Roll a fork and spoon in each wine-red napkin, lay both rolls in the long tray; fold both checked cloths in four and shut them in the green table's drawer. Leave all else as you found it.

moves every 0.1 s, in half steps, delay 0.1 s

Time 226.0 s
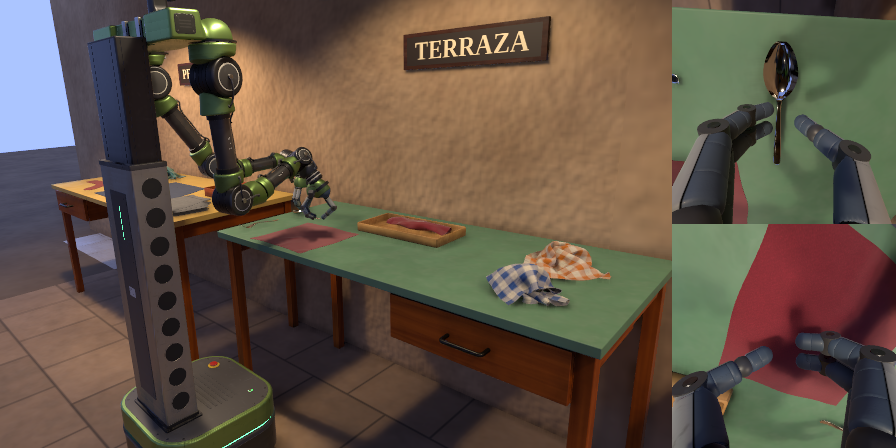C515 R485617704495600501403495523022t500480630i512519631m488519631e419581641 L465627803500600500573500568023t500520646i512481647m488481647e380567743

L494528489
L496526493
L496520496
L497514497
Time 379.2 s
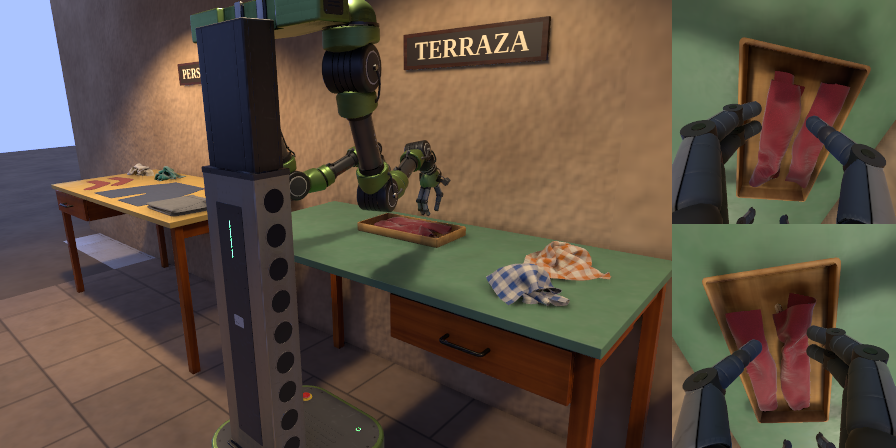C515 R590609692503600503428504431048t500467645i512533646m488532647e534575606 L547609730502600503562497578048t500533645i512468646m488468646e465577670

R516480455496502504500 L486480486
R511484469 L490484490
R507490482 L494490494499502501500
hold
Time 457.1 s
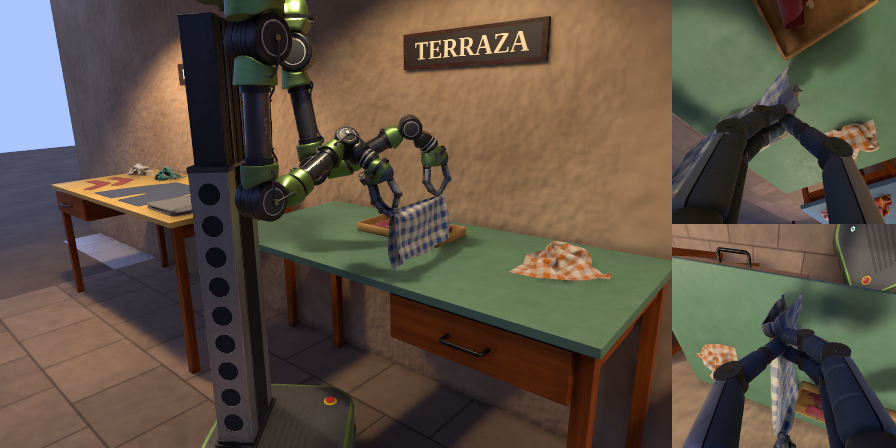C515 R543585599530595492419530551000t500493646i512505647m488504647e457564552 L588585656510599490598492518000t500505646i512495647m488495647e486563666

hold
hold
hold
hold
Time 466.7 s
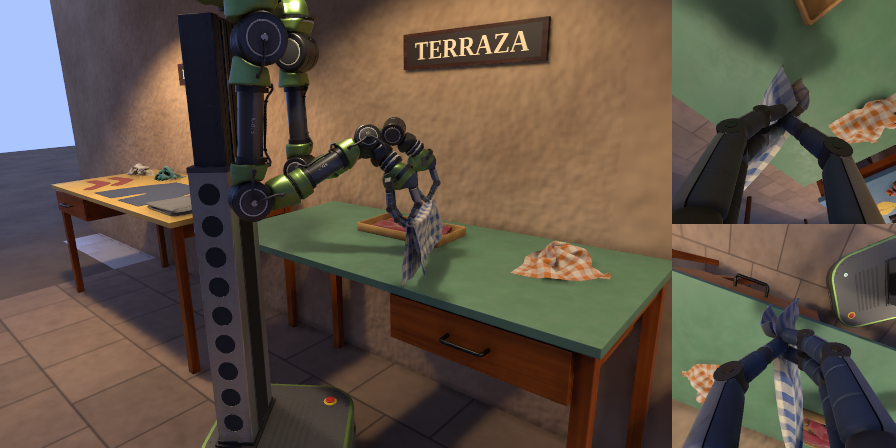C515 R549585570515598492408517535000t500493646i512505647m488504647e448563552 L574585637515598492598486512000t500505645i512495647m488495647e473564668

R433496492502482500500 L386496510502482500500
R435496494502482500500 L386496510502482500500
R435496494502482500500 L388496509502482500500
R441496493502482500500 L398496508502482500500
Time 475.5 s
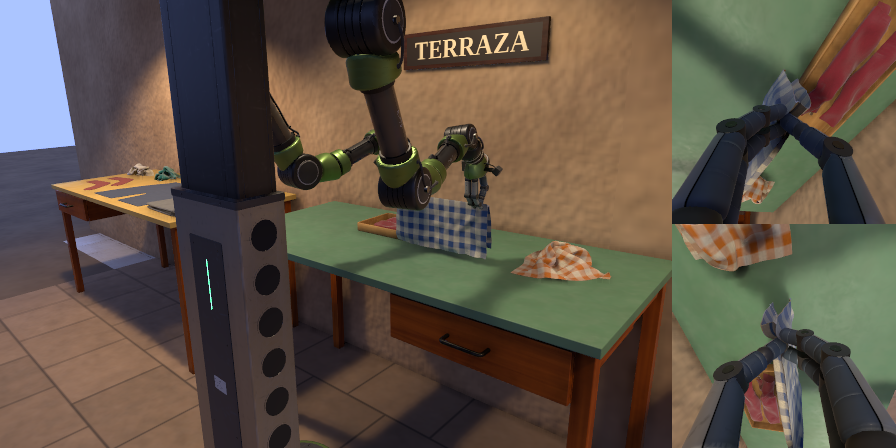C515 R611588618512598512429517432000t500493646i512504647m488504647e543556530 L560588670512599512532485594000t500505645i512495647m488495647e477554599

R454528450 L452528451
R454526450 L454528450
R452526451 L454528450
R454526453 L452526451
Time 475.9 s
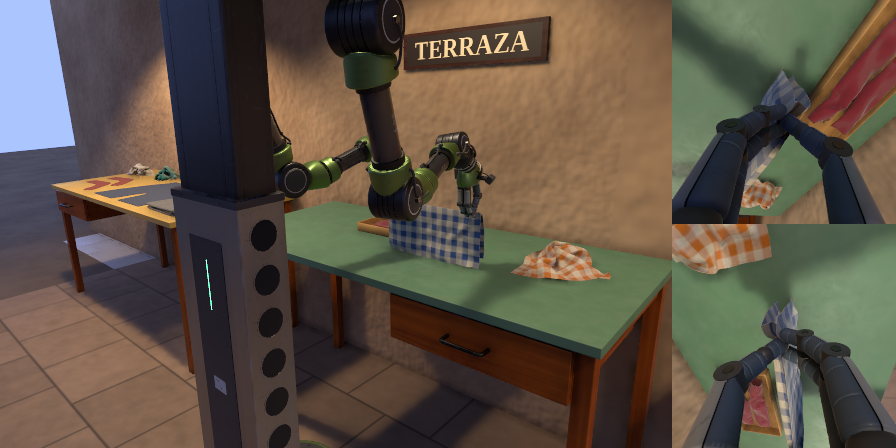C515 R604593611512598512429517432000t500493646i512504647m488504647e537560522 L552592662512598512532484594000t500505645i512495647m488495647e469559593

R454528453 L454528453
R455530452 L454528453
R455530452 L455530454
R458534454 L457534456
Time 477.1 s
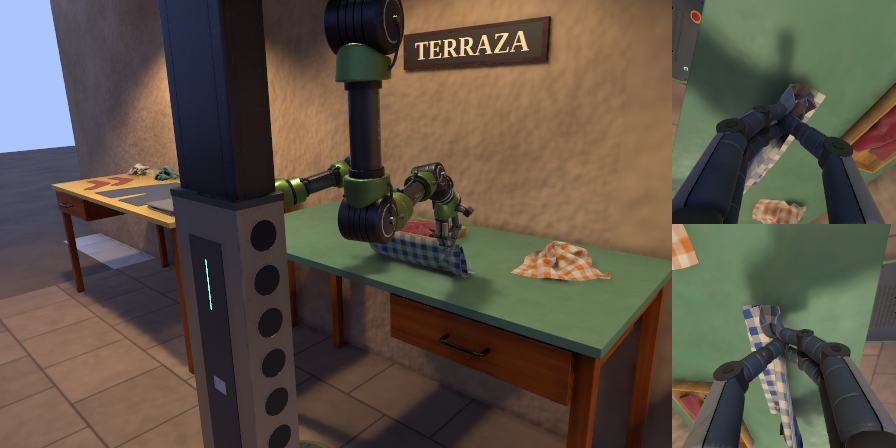C515 R584610590512598512429517432000t500493646i512504647m488504647e520564497 L532610641512599512532484594000t500505645i512495647m488495647e444564577

R462544459 L461546460
R461546460 L461546460
R461546460 L461544460
R462544459 L462544461
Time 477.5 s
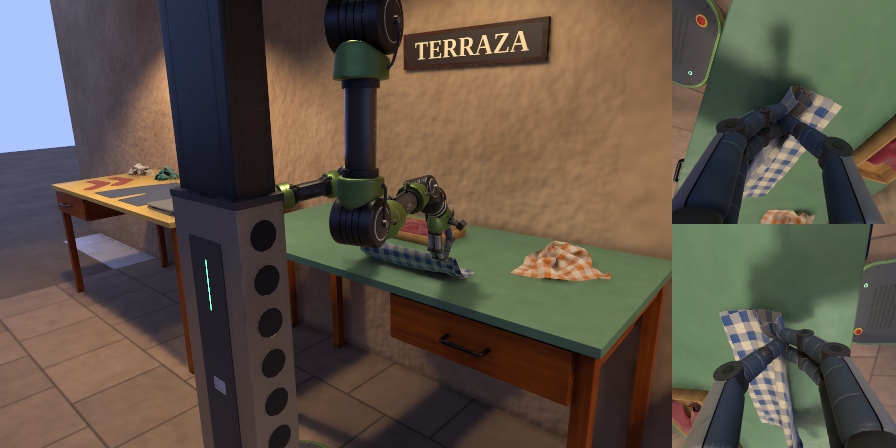C515 R578618583512598512429517432000t500493646i512504647m488504647e516563489 L526618634512599512532485594000t500505645i512495647m488495647e436564573

R464544460 L462544461
R466542463 L466542466
R471540470 L469540469
R476536473 L475536474
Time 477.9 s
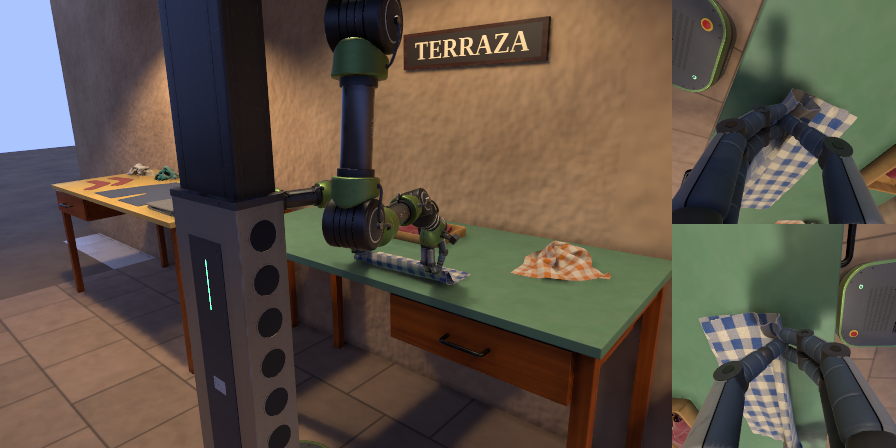C515 R572625577512598512429517432000t500493646i512504647m488504647e513562482 L520625628512599512532484594000t500505645i512495647m488495647e430563570

R479530479 L479530479
R486522483 L485522484
R489516489 L489516489
L493510493
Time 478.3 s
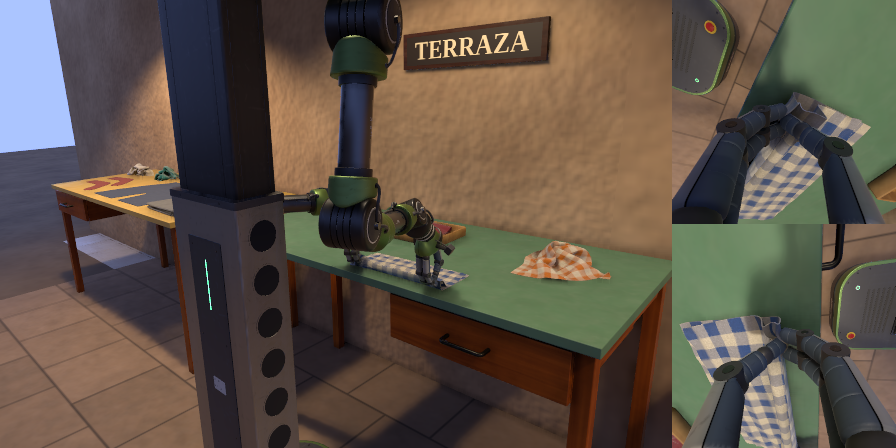C515 R569631573512598512429517432000t500493646i512504647m488504647e512561479 L517630625512599512532485594000t500505645i512495647m488495647e426562569

hold
hold
hold
hold
Rt500517491i500489494m500487493 Lt500485491i500513493m500511493
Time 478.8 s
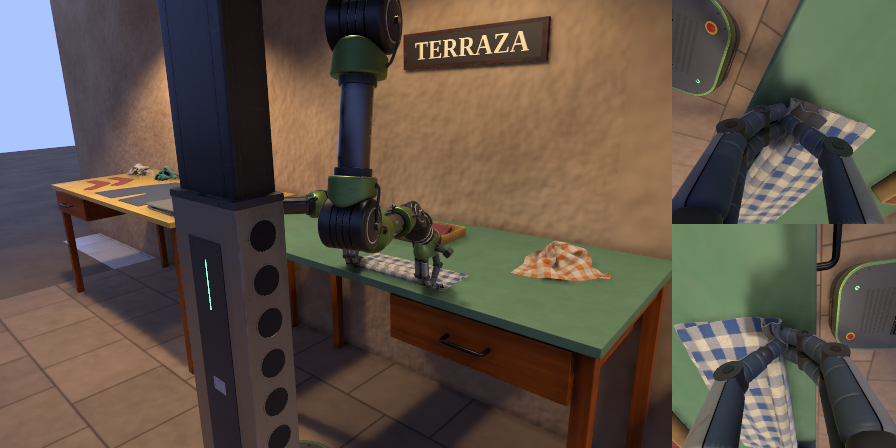C515 R568632573512598512429517432000t500493646i512504647m488504647e511561478 L516632624512599512532485594000t500505645i512495647m488495647e426562569

Rt500502496i500502498m500501497 Lt500499497i500500498m500499498
Rt500486500i500514500m500513499 Lt500516500i500486499m500486499
Rt500482500i500520500m500521500 Lt500518501i500485500m500481501
Rt500480501i500520501m500520501 Lt500521502i500480501m500481501
Rt500489501i500512501m500512501 Lt500512501i500488501m500489501
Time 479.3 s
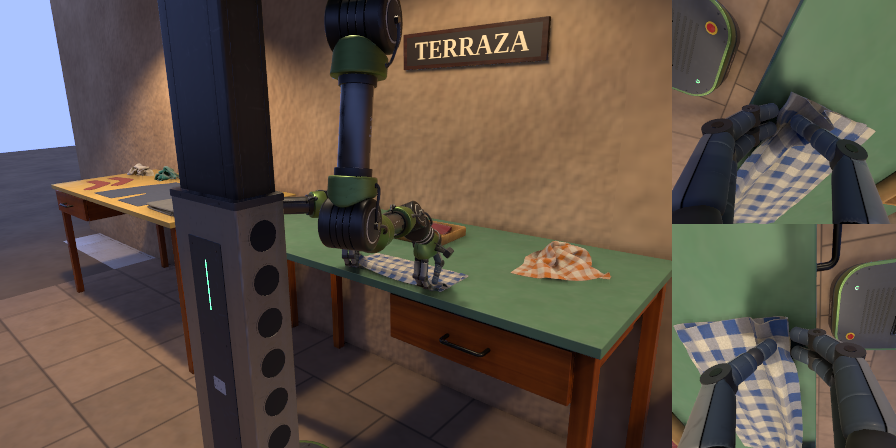C515 R568632573512599512429517432021t500480645i512518646m488519646e511561478 L516632624512599512532485594020t500519645i512483646m488482646e426562569

Ri500505500m500504500 Lt500505500i500494500
Rt500499500i500501500
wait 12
L499500501
R497500500
hold
hold
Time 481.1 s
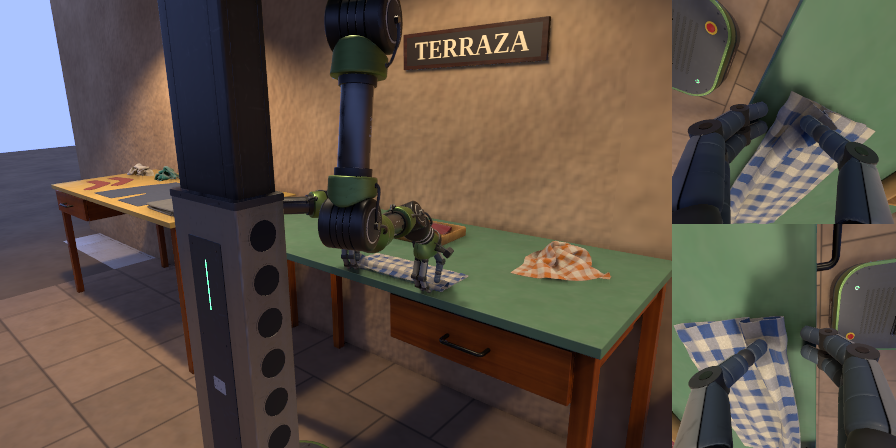C515 R568632573512598512429517432036t500473645i512526647m488526646e511561478 L516632624512599512532485594035t500527645i512474646m488474647e426562569

hold
R500494500 L499494499
R500488500 L499490499
R500480500 L499480499
R499472499 L499472499
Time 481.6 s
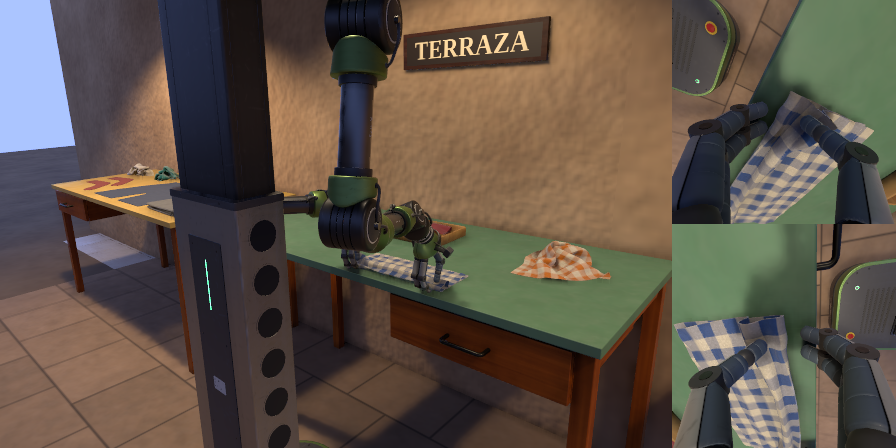C515 R568631573512598512429517432036t500473645i512526647m488526646e512561478 L516631624512599512532485594035t500527645i512474646m488474647e426562569

R500462500 L500460500500502500500
R501450501500498500500 L501450501500504500500
R504434504500494500500 L504434504501506501500
R506418506499490499500 L507420507501510501500
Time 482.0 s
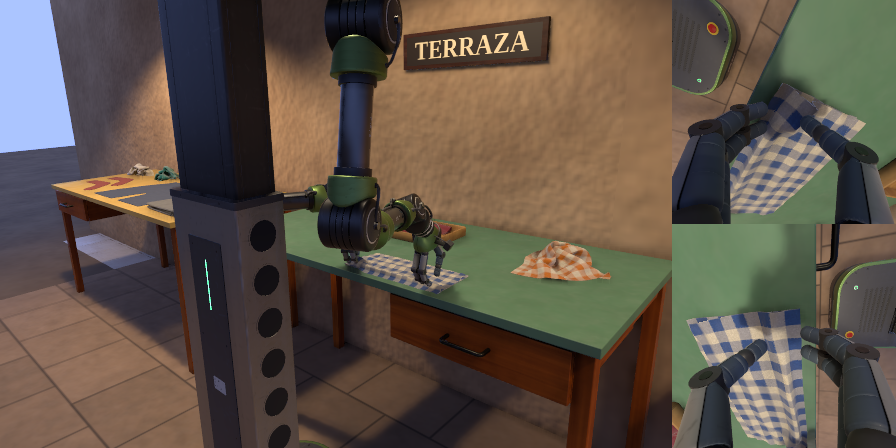C515 R568626573512598512429517432036t500473645i512526647m488526646e511561478 L516626624512599512532485593035t500527645i512474646m488474647e425562568

R508404509499488499500 L510404510503514503500
R510396510499486499500 L513396513503516503500
R511396511499486499500 L513396513503516503500
R510402510499488499500 L513402513503516503500
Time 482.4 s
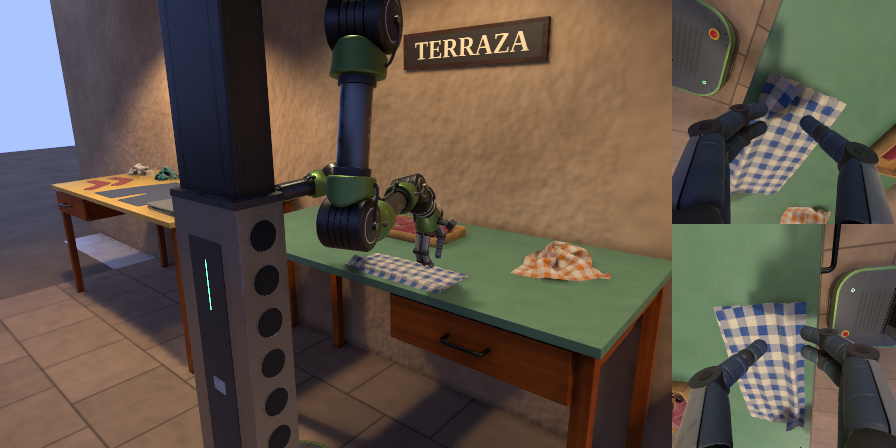C515 R569612574512598512433517428036t500473645i512526647m488526646e511561478 L518612626512599512539484591035t500527645i512474646m488474647e425562568

R508420509499490499500 L510420510501514501500
R504442507 L507442507
R501466504500496500500 L501466504
hold
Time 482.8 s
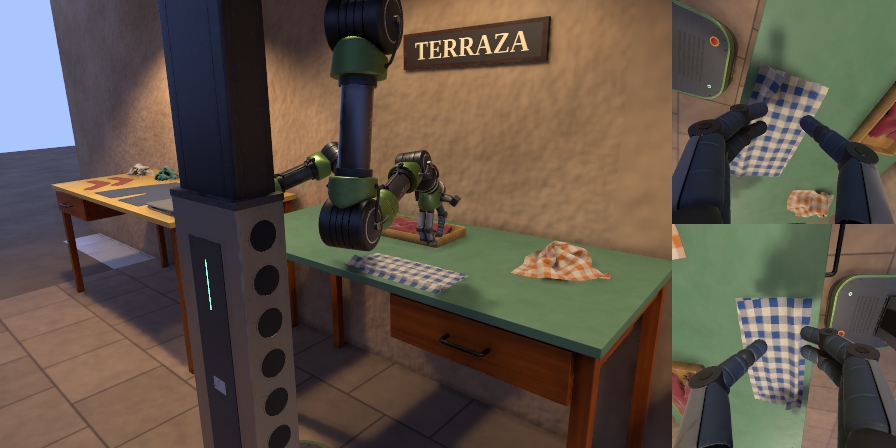C515 R571598576512598513438517423036t500473645i512526647m488526646e512562482 L520598628512599512546483587035t500527645i512474646m488474647e429563569

hold
L499498499
hold
hold
B501498500
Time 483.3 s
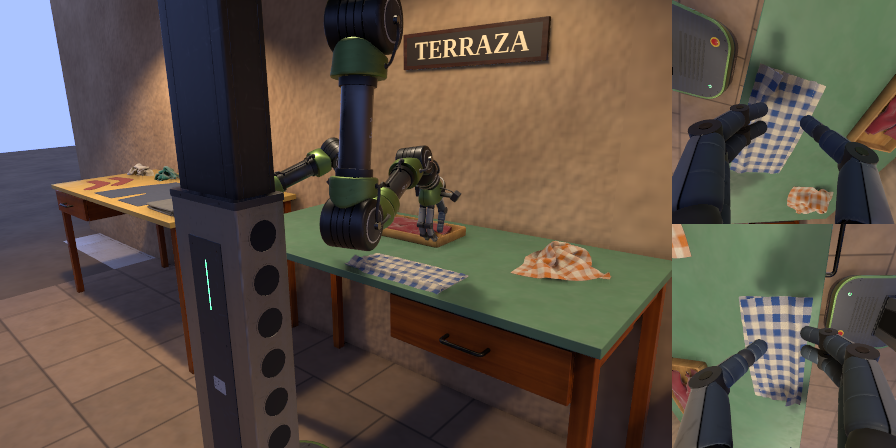C515 R571596576512598513439517423036t500473645i512526647m488526646e512562482 L520596628512599512546483587035t500527645i512474646m488474647e429563569

B504491500
B509480501
B514469501
L509500494501502501500 B518459501
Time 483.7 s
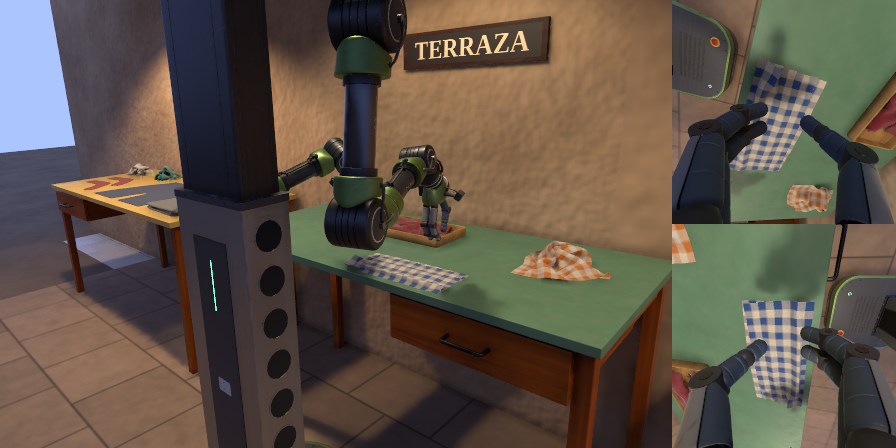C515 R575595575512598513439518423036t500473645i512526647m488526646e516562481 L524596627512598512546483587035t500527645i512474646m488474647e433563568

L510500496 B522450501
B525444502
B527440503
B528437503
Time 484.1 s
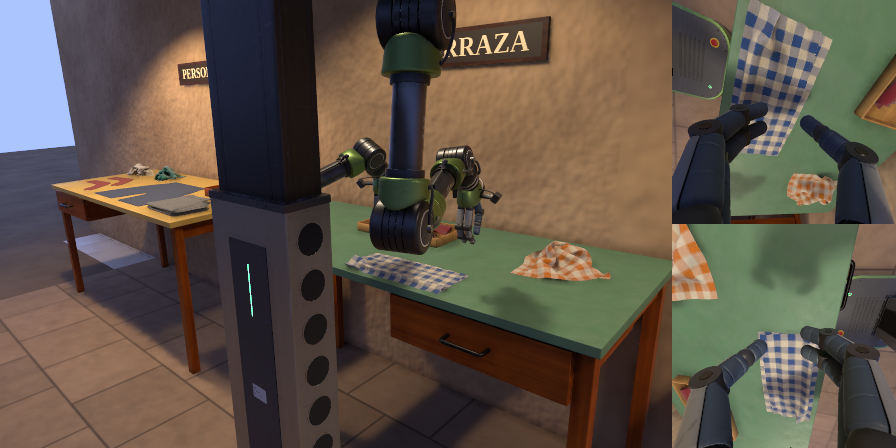C515 R597596567512598513439517423036t500473645i512526647m488526646e536562474 L546596619512598513547483587035t500527645i512474646m488474647e453563561

B528436502
B527438502
L500498497 B526442502
B524446502
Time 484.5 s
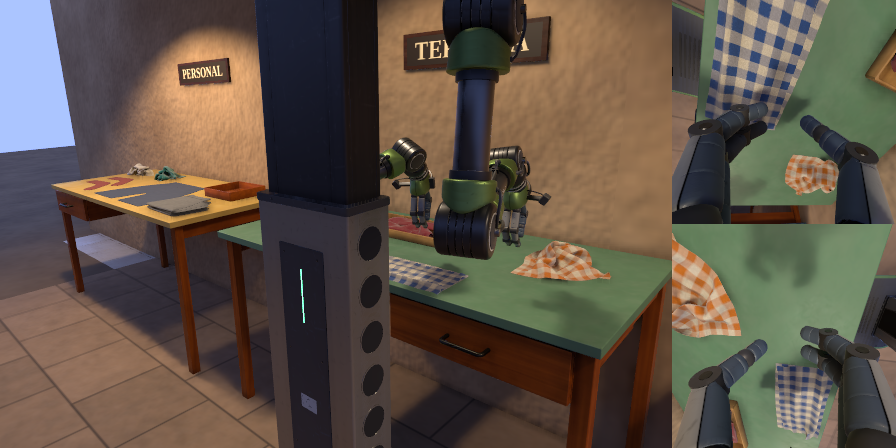C515 R624596558511599513440517422036t500473645i512526647m488526646e563562464 L572596609512599513546483587035t500527645i512474646m488474647e479563550

B520453501
B516462501
B512472501
B508483501
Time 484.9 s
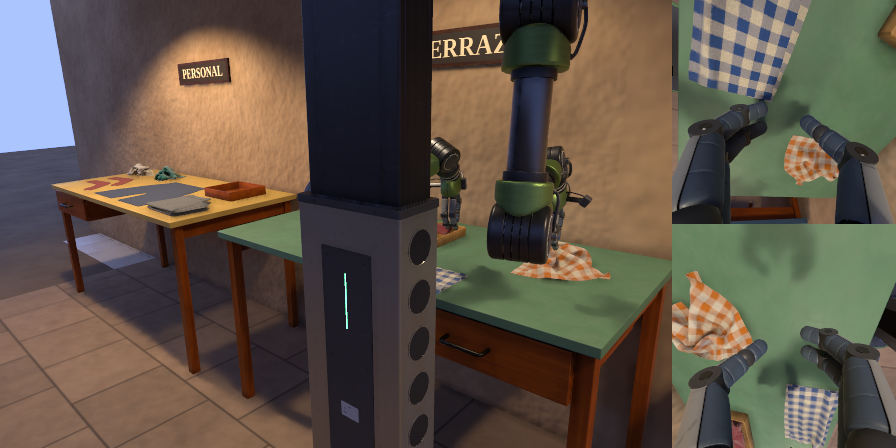C515 R643596551511599513440517422036t500473645i512526647m488526646e583562457 L591596602511599513546483587035t500527645i512474646m488474647e499563543

B504493500
hold
hold
hold
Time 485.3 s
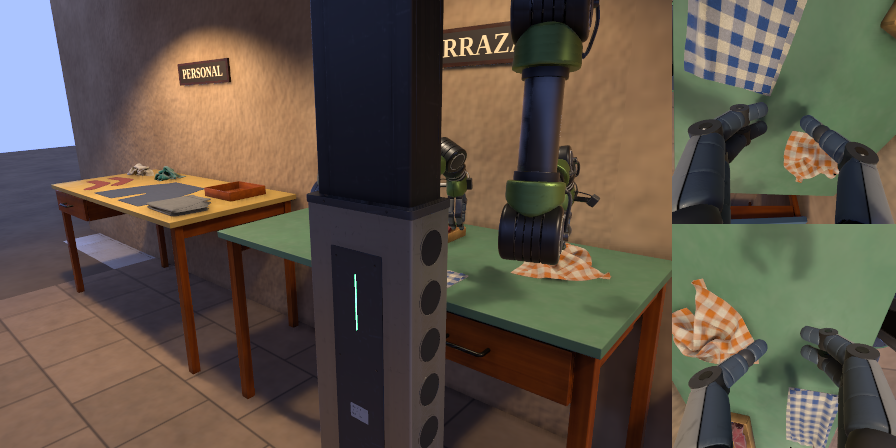C515 R645596551512598513440517422036t500473645i512526647m488526646e588562455 L593596602512598513546483587035t500527645i512474646m488474647e504563541

hold
hold
R508504503 L509502497
R515508510499502501500 L514508498499502501500
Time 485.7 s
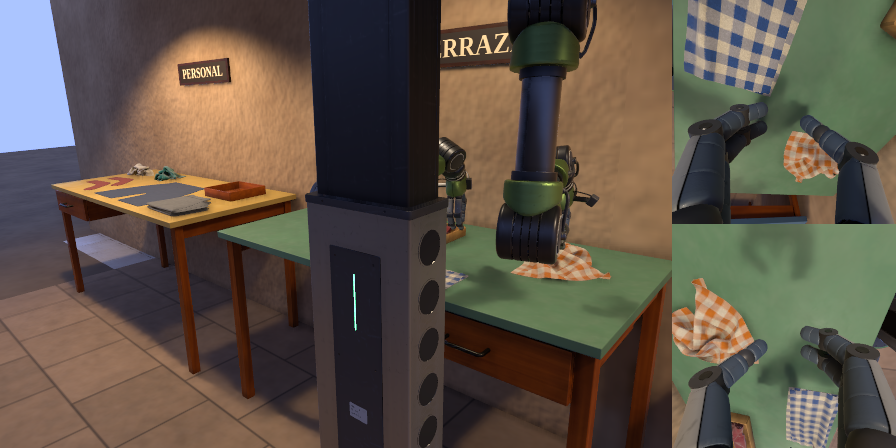C515 R645596551512598513440517422036t500473645i512526647m488526646e588562455 L594596601512598513546483587035t500527645i512474646m488474647e504563541

R529516522497504503500 L530516499497504503500
R544524532497504503500 L544524500497506503500
R562532545496506504500 L562532499496506504500
R576538554496508504500 L575538498494508506500
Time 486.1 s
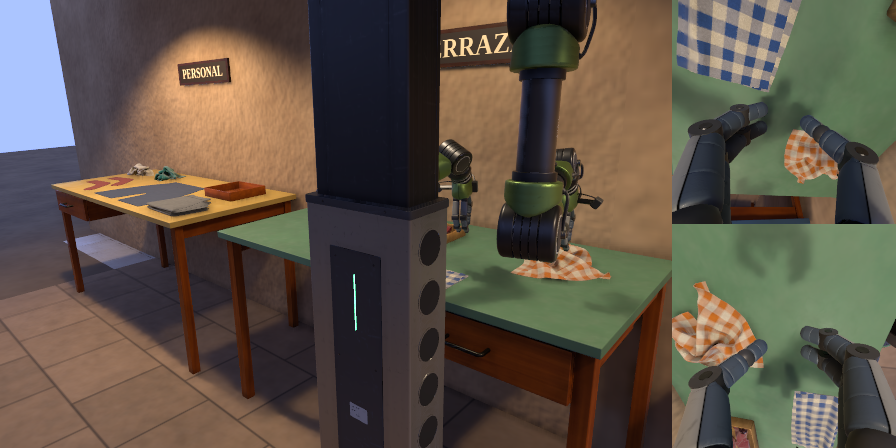C515 R650599554510599511438515423036t500473645i512526647m488526646e590563460 L599599601511599511548485587035t500527645i512474646m488474647e507563543

R585542560494508506500 L585542497494508506500
R587544563494508506500 L586544498494508506500
R587544563494508506500 L588546497494508506500
R586544562494510506500 L586546498494508506500
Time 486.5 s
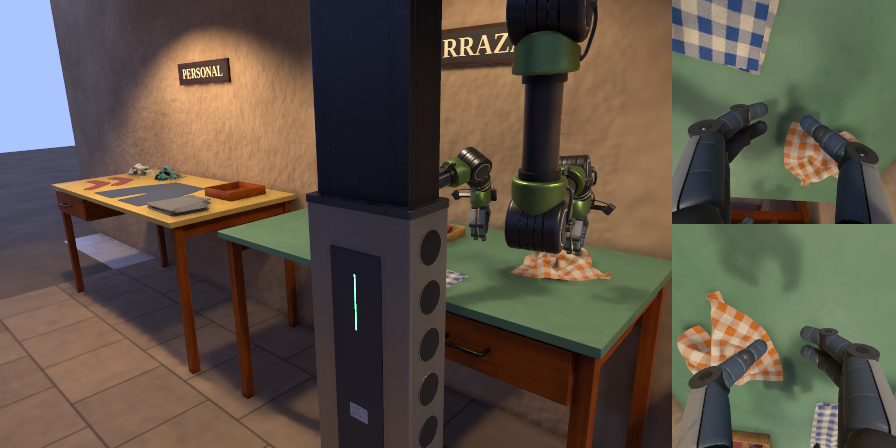C515 R664606564507599508434510425036t500473645i512526647m488526646e599564474 L612606601507599508552490585035t500527645i512474646m488474647e518564548

R585544563494510506500 L586546498494510506500
R586544564494510506500 L586544498494510506500
R587544563494510506500 L586544498494510506500
R586544562496508507500 L585542497494508506500
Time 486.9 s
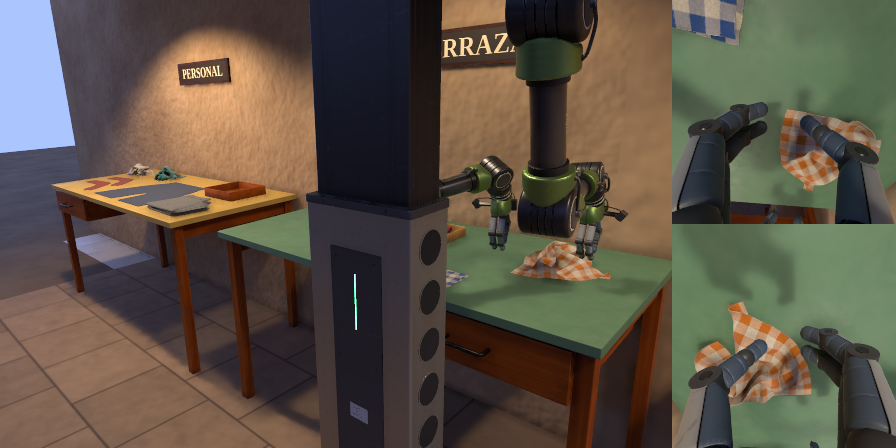C515 R678614575504600504430505429036t500473645i512526647m488526646e610561489 L626614601504600504556495582035t500527645i512474646m488474647e532563553

R578540556497508506500 L576540496494508506500
R565532548496506504500 L565534496496506504500
R547524535497506503500 L550524497497506503500
R532514525 L534516498
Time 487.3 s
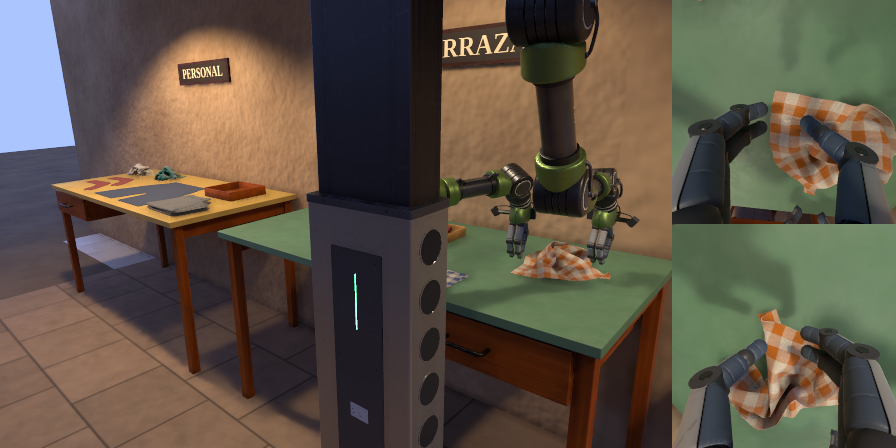C515 R691621584500600501427500432036t500473645i512526647m488526646e622555503 L639621601500600501560499580035t500527645i512474646m488474647e545559557

R517508512
hold
L500500500500500500500
hold
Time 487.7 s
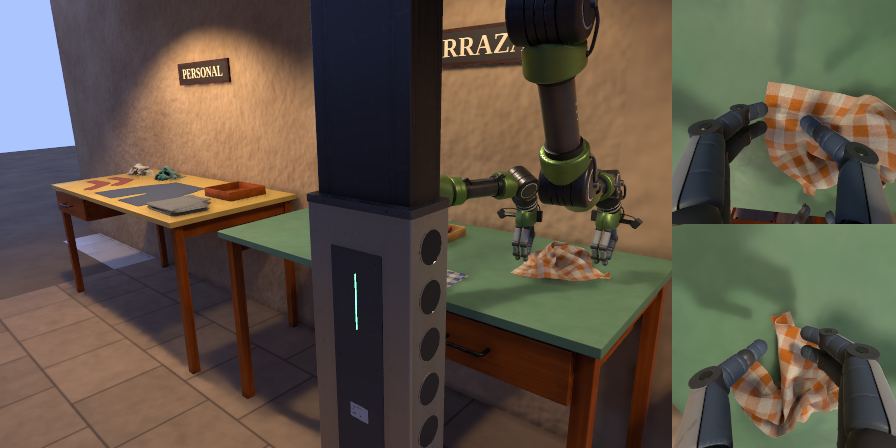C515 R694622586500600500426500433036t500473645i512526647m488526646e627551508 L642622601500600500561500579035t500527645i512474646m488474647e550557559

hold
L499498499
R494500500 L499500499
R487504498 L499506499
R476512495 L497514500
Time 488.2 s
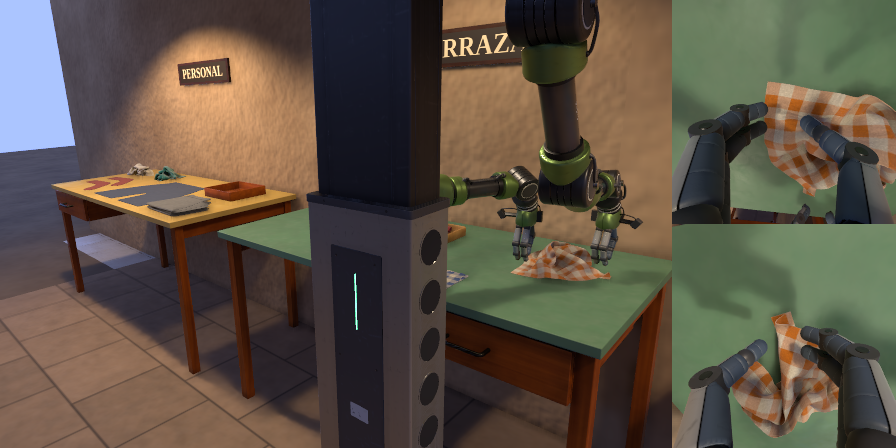C515 R694622586500600500426500433036t500473645i512526647m488526646e627551508 L642622601500600500561500579035t500527645i512474646m488474647e550557559

R463518491 L497522503
R455524488 L497528503
R449528487 L496532504
R454526489 L497530503
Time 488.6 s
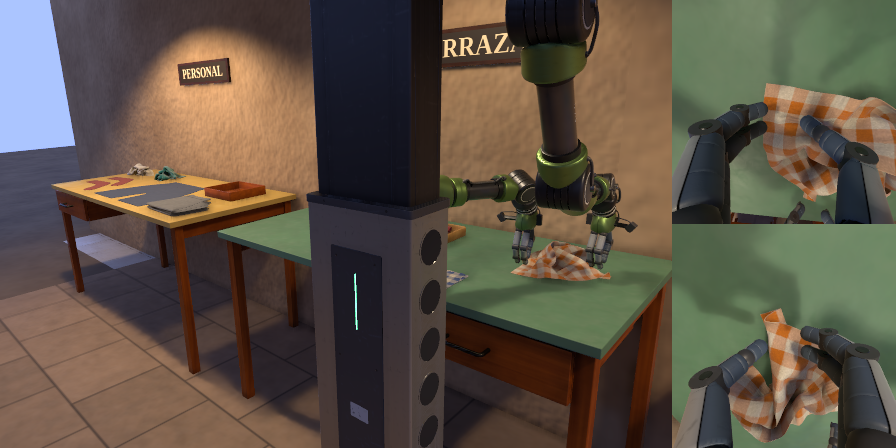C515 R690625585500600500426500433036t500473645i512526647m488526646e624553506 L642626601500600500561500579035t500527645i512474646m488474647e551557559

R462526489 L497528503
R475522494 L499522501
R485522495 L499518501
R493518498 L499516499
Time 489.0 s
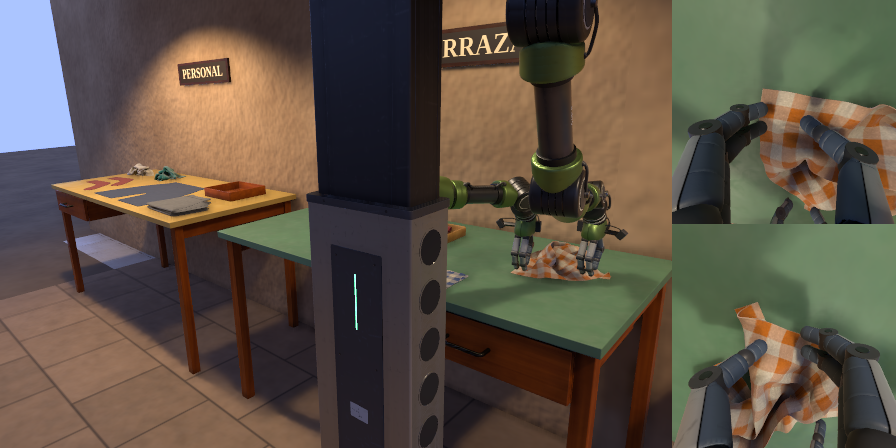C515 R683630584500600500426500433036t500473645i512526647m488526646e620555503 L642631601500600500561500579035t500527645i512474646m488474647e551557559

R496518498 L499514499
R499514499 L499512499
R499512499 L497510500
hold
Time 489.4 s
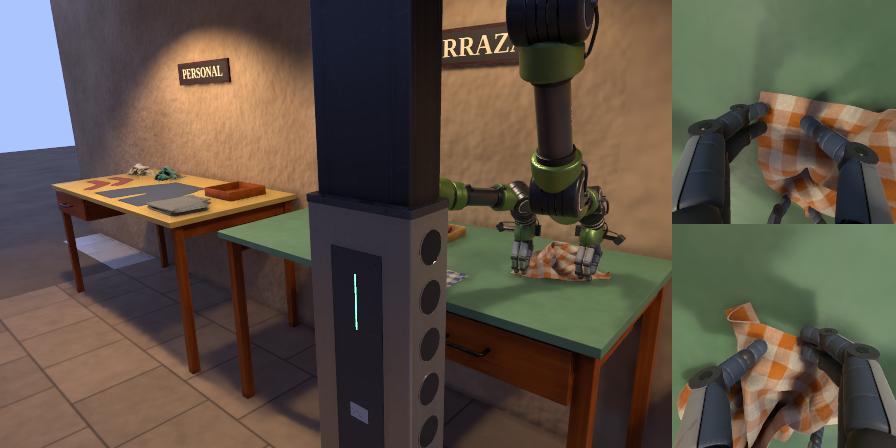C515 R683633583500600500426500433036t500473645i512526647m488526646e620555504 L642633601500600500561500579035t500527645i512474646m488474647e552556560

R499504499 L497504500
hold
hold
Rt500500501
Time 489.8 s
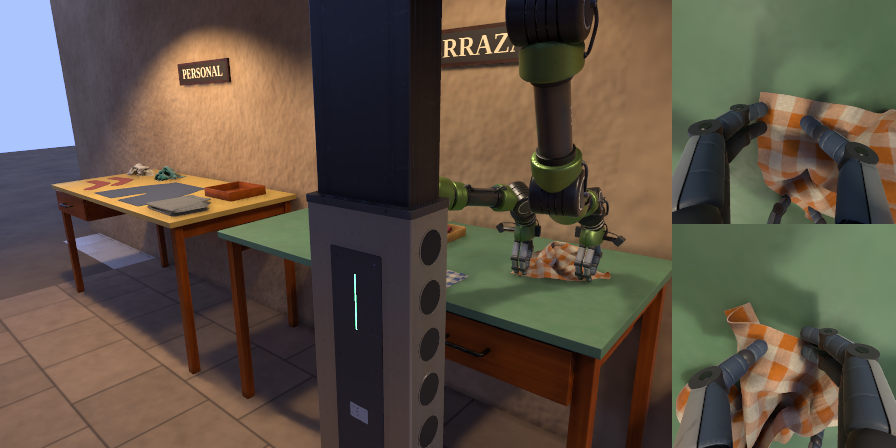C515 R683633584500600501426500433035t500473645i512526647m488526646e620555504 L642634601500600500561500579035t500527645i512474646m488474646e552556560

Li500500501
Rt500503500i500496500m500496500 Lt500496500i500503500m500504500
R500504500t500505500i500495500 L499504501t500495500i500505500m500505500
R501504501i500495500m500496500 L500504503
R503504503t500505500i500495500m500496500 L501504504t500495500i500505500m500505500
R503504503t500505500i500495500m500496500 L503504506t500495500i500504500m500504500
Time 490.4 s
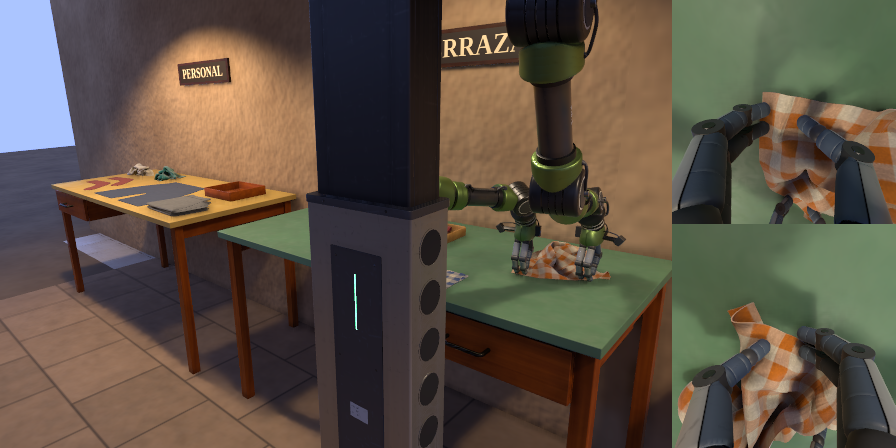C515 R683633584500600501426501433028t500477645i512522647m488523646e621555504 L643634602500600500561500579028t500523645i512478646m488478646e553556560

R503504503i500495500m500496500 L503504506i500504500m500504500
R503504503t500504500i500495500m500496500 L501504507t500496500i500504500m500504500
R503504503t500504500i500495500m500496500 L501504507t500496500i500504500m500504500
R503504503t500504500i500495500m500496500 L501504507t500496500i500504500m500504500
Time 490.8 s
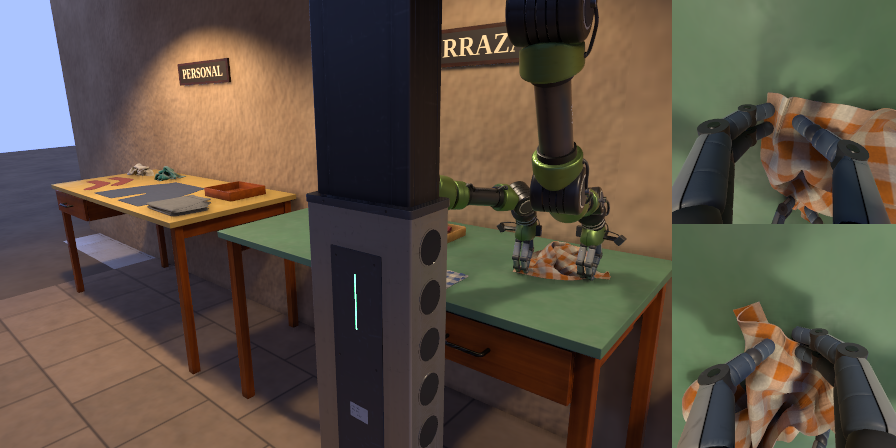C515 R684633585500600501426501433018t500482645i512516647m488518646e622554506 L643634603500600500561500579018t500517645i512482646m488482646e554555561

R503504503t500504500i500495500m500496500 L503504506t500496501i500504501m500504501
R503504503t500504501i500495500m500496501 L503504506t500496501i500504501
R503504503t500503501i500495500m500496501 L503504506t500496500i500504500m500504500
R503504503t500504501i500495500m500495500 L501504507t500495500i500505500m500505500
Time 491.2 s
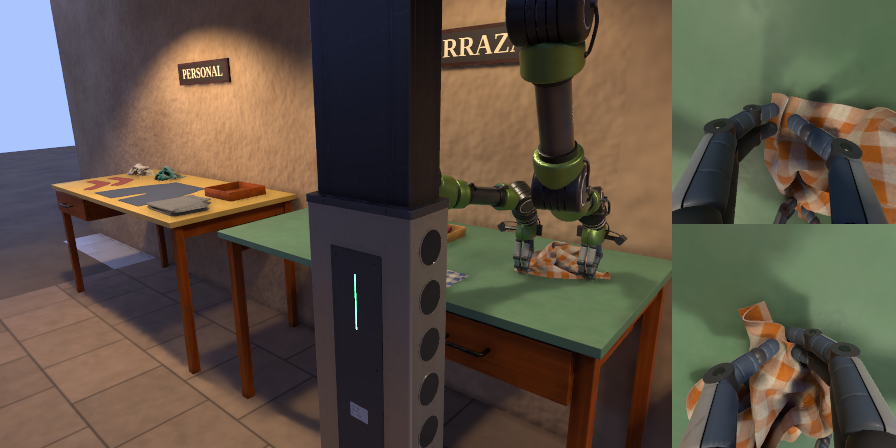C515 R685633586500600501426501433008t500487645i512511647m488514647e623553507 L644633604500600500561500579008t500512645i512487647m488486647e555555561

R503504503t500505500i500495500m500494500 Lt500495500i500505500m500505500
R503504503t500505500i500494500m500494500 L501504504t500495500i500505500m500505500
Rt500505500i500494500m500494500 Lt500495500i500506500m500505500
Rt500505500m500496499 Lt500494500i500502500m500506500
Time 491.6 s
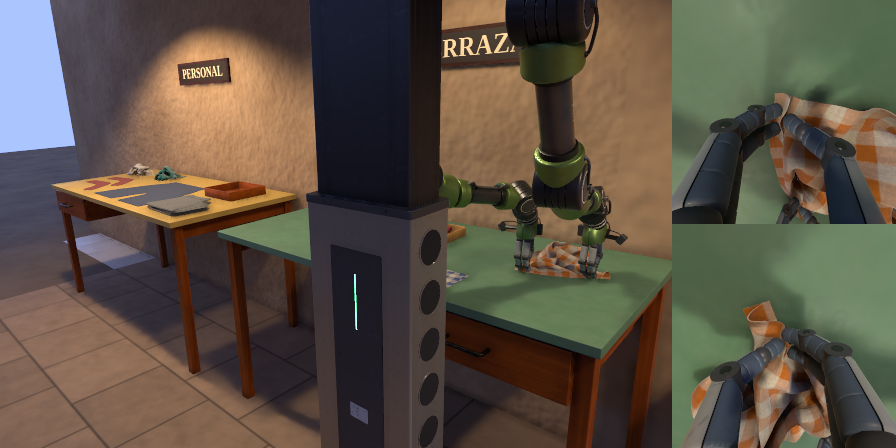C515 R686633587500600501426501433000t500492646i512505647m488510647e624553508 L645633605500600500561500579000t500507646i512490647m488490647e556554562

Rt500502499i500498499m500497499 Lt500499499i500501499m500506499
Rt500509496i500492496m500491496 Lt500499499m500507499
Rt500516492i500486493m500485494 Lt500493497i500506498m500505498
Rt500521489i500482491m500481492 Lt500486494i500511496m500509496
Ri500483491 Lt500479489i500516493m500514492
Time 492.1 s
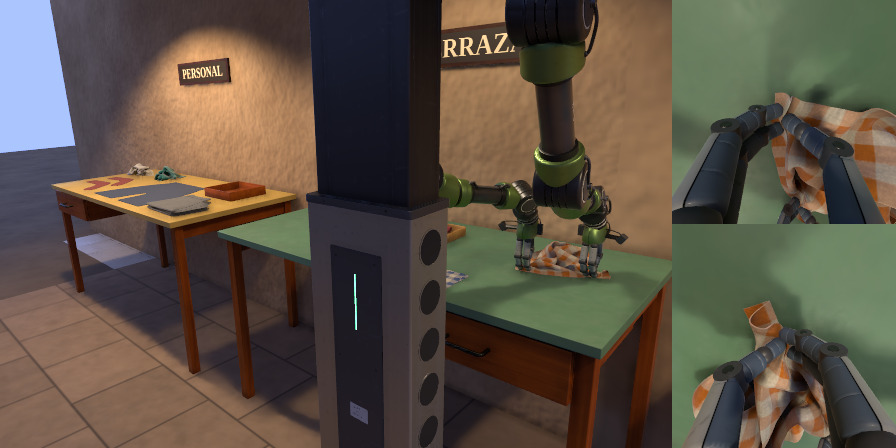C515 R686633587500600501426500433000t500493646i512503647m488509647e624552508 L645633605500600500561500579000t500507646i512491647m488494647e556554562

R497506497 Lt500478488i500516492m500516492
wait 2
R496500496 L496500498
R496494496 L494494497
R493482496 L492482497
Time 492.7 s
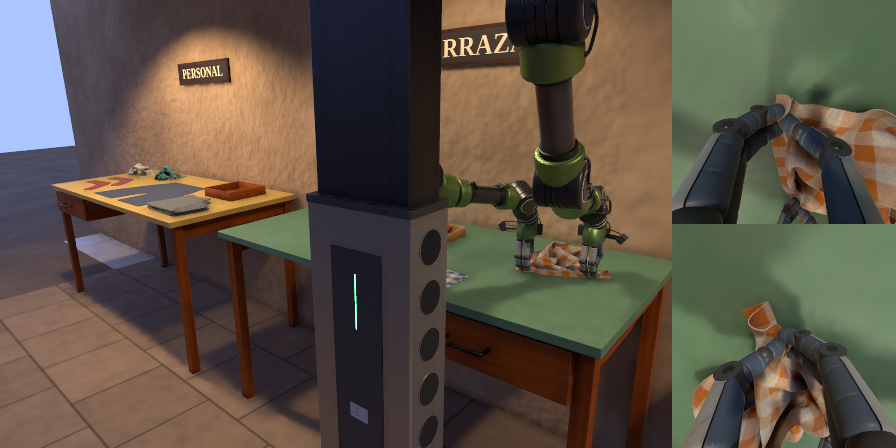C515 R686633587500600501426500433000t500493646i512502647m488509648e624552508 L645633605500600500561500579000t500505646i512493647m488493647e556554562

R490470496 L490470496
R489458494m500483492 L489462494
R486454491t500518490 L489458494
R482458490 L485460493
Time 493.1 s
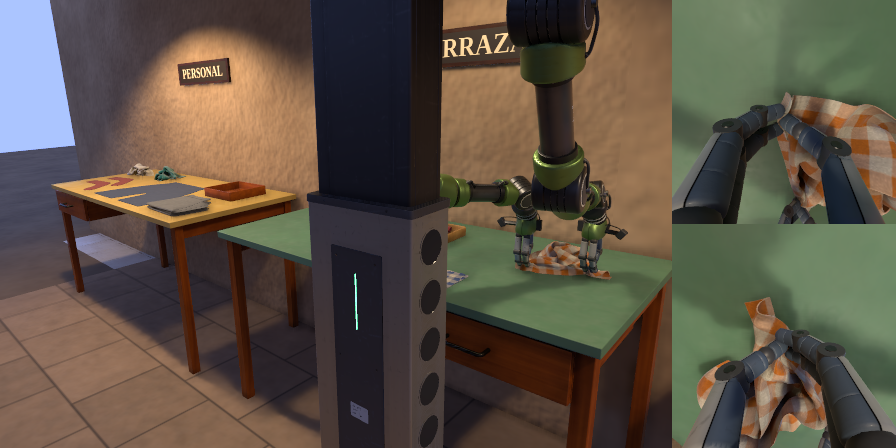C515 R685629586500600500426500433000t500495645i512500646m488507647e622554506 L644629605500600500561500579000t500504646i512493647m488493647e554555561

R478464488 L479464492
R465476484 L468474489
R454484478 L459482486
R447492473 L448490483
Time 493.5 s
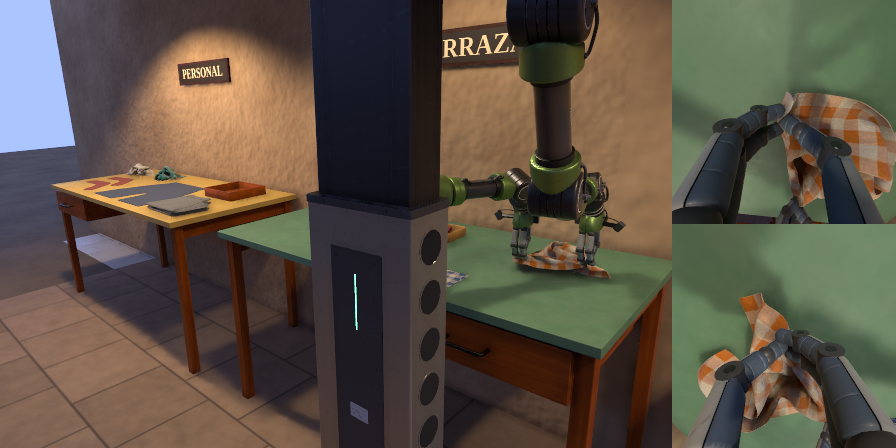C515 R681623584500600501426500433000t500495645i512500646m488507647e619556503 L641624604500600500561500579000t500504646i512493647m488493647e550557560

R441496470 L444492482
R440498472 L442494483
R440500472 L442496483
R444506473 L447500484
